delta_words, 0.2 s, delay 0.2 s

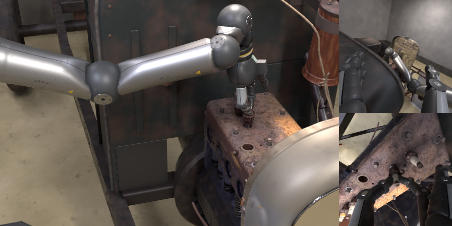R 186 672 1094, 21 98 6, 36 -14 92, 6, tips 0 -12 143, 23 88 141, 0 12 146, -23 81 144. L -154 298 1312, 73 11 -68, -66 -16 -73, 126, tips 0 76 145, 23 -74 147, 0 -74 147, -23 -74 147. Camera 782, -1 53 85, 100 1 0

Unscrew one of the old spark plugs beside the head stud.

R left 3 away 1 tipaway 5 cw 25 tipleft 2 open 3t500499500i500501500m500502500r500504498 L left 2 away 1 tipaway 0
